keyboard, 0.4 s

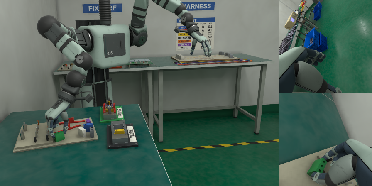R -299 380 839, 0 100 0, -71 0 -70, 18, tips 13 17 105, 13 60 106, 5 37 57, -8 34 52. L 310 180 1356, 0 100 0, -66 0 75, 81, tips 13 10 103, 18 -89 104, 3 -89 105, -11 -90 102. Base. Camera 416, -1 27 96, 100 3 0

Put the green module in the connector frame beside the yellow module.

R> d5 r17 q2 x15 index -1 -1 -1 middle 0 0 -2 ring 0 1 -3
